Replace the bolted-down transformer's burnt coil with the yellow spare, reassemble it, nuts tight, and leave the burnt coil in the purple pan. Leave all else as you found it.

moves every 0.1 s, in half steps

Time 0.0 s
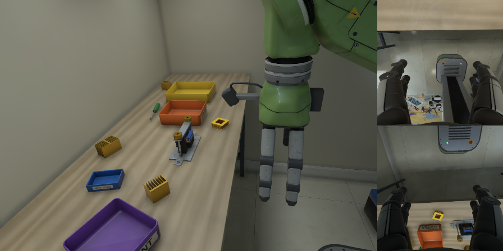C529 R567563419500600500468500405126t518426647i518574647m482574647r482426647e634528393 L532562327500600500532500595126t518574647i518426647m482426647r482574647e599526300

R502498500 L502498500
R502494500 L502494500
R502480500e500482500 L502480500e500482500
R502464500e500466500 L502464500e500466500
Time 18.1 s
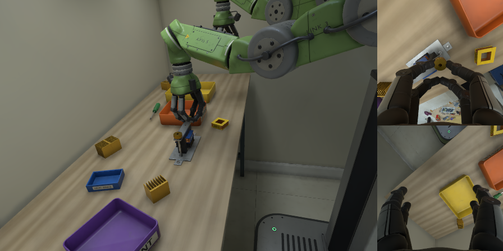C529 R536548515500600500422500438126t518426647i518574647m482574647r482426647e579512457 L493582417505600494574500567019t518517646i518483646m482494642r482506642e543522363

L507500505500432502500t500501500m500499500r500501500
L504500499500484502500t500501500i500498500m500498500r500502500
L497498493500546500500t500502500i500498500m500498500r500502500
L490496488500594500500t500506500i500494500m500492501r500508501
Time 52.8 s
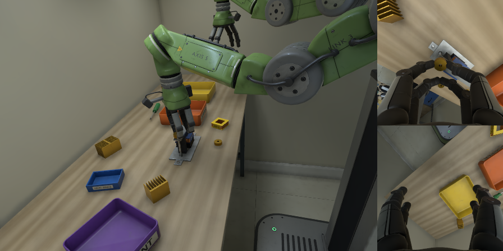C529 R536548515500600500422500438126t518426647i518574647m482574647r482426647e579512457 L487582396507600502466500594018t518517646i518483646m482494641r482506641e546531352

hold
L499496506500452500500
L494496511500402500500
L490496512500386502500
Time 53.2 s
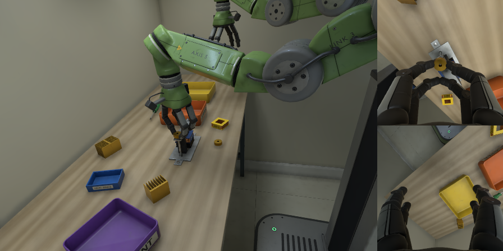C529 R536548515500600500422500438126t518426647i518574647m482574647r482426647e579512457 L486582398505600505427501568018t518517646i518483646m482494641r482506641e546530352

L487496508500384502500
L485496507500382500500
L484496503500384500500
L484496499500384502500
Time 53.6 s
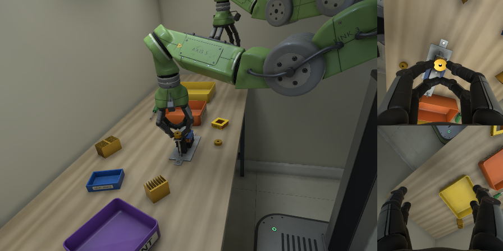C529 R536548515500600500422500438126t518426647i518574647m482574647r482426647e579512457 L482582399500600507401501486018t518517646i518483646m482494641r482506641e546527352

L485496495500384502500
L486496490500384502500
L488496488500384500500
L491496485500382500500
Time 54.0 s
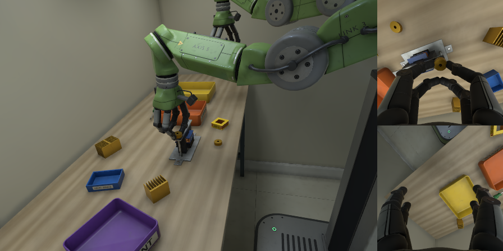C529 R536548515500600500422500438126t518426647i518574647m482574647r482426647e579512457 L479582397495600504448500415018t518517646i518483646m482494641r482506641e547524352

L493496483500382500500
L497496482500384500500
L501496482500384500500
L505496483500384500500e498490500
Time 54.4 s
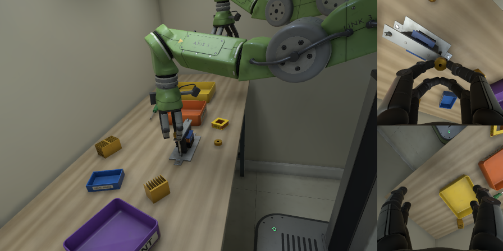C529 R536548515500600500422500438126t518426647i518574647m482574647r482426647e579512457 L479582394493600499523500403018t518517646i518483646m482494641r482506641e547521352

L509496484500384500500
L512496486500382500500
L514498487500382500500
L517496491500384500500e498490502
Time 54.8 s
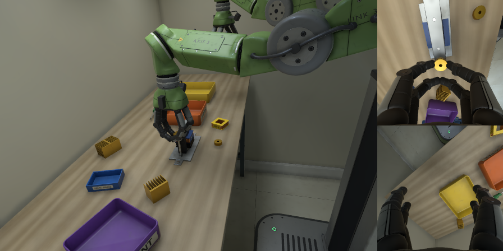C529 R536548515500600500422500438126t518426647i518574647m482574647r482426647e579512457 L481582390497600494594500466018t518518646i518483646m482494641r482506641e547517352

L517496495500384500500e496500503
L518498499500384500500e496498503
L519498503502382500500e498500500
L517498505502382500500e498500500
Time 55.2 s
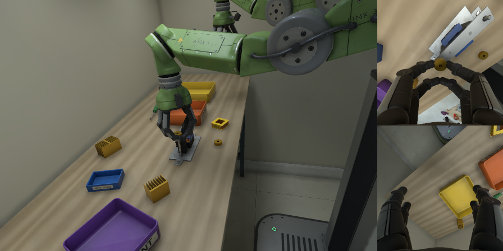C529 R536548515500600500422500438126t518426647i518574647m482574647r482426647e579512457 L485582391503600494585500552018t518517646i518483646m482494641r482506641e547517352

L514496510500384500500t500487495i500518492m500508496r500492496e496500503
L512496512500384500500t500496499i500506498m500503499r500497499e496496503
L508498513502390500500t500501500i500499500m500499500r500501500e498496500
L505498507502432500500t500501500i500499500m500499500r500501500e498496500
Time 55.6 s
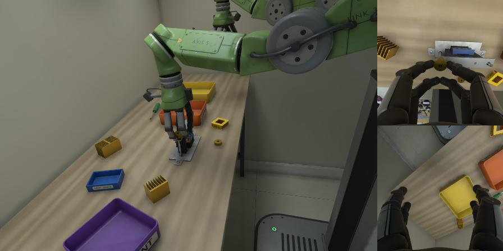C529 R536548515500600500422500438126t518426647i518574647m482574647r482426647e579512457 L487582394507600499521500598021t518519646i518481647m482493642r482507642e547517352

L502498502500484500500t500502500i500499500m500498500r500502500e498500500
L500498492500544500500t500502500i500499500m500498500r500502500
L497498486500592500500t500505500i500496500m500493501r500507501
L493498483500612500500t501503500i500495500m500489503r500511503
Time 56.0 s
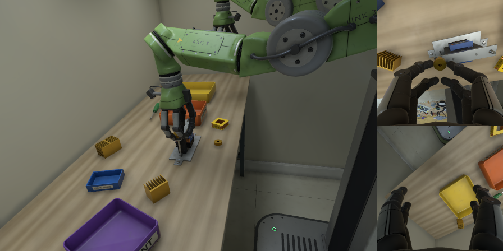C529 R536548515500600500422500438126t518426647i518574647m482574647r482426647e579512457 L487581392506600497550500586026t518521646i518479647m482491642r482510642e547518352

L489498486500616500500t501502500m500488504r500512504
L488498488500616500500i500498500m500490503r500510503
L486498492500614500500t500501500m500494502
L485498495500614500500i500501500
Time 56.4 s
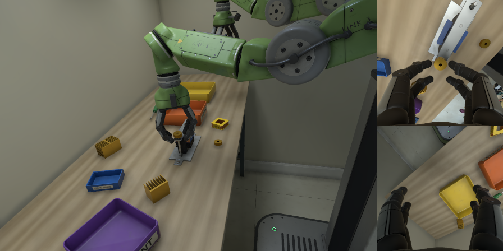C529 R536548515500600500422500438126t518426647i518574647m482574647r482426647e579512457 L483581390501600493600500506032t518524646i518475647m482478646r482522646e547521352

L484500499500616500500m500498501r500502501
L484500503500616502500
L487498507500614502500m500499500
L490498510500614500500
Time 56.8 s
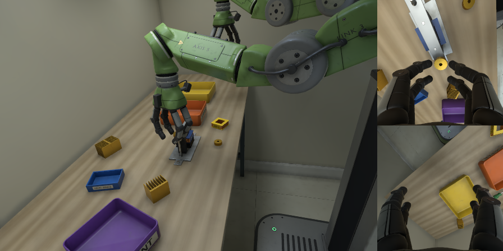C529 R536548515500600500422500438126t518426647i518574647m482574647r482426647e579512457 L479581392495600495569500427032t518524646i518476647m482477647r482524647e547526352

L492498514500616500500
L496500513500616500500
L499500514500614500500
L503500514500614500500
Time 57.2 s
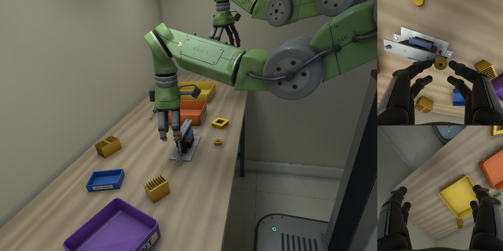C529 R536548515500600500422500438126t518426647i518574647m482574647r482426647e579512457 L478581395493600501488500401032t518524646i518476647m482476646r482524647e546529352

L507498513500616500500
L509498515500616500500
L512500512500614500500
L516500507500614500500
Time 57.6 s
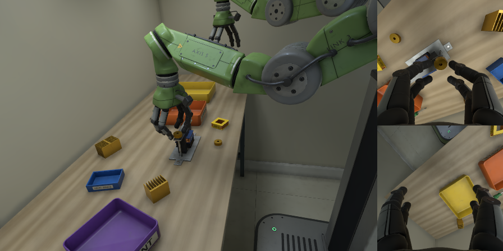C529 R536548515500600500422500438126t518426647i518574647m482574647r482426647e579512457 L480581398496600505422500437032t518524646i518476647m482476646r482524647e546531352

L517498505500614500500
L518500501502616500500
L518500497502616500500
L515500495500614500500
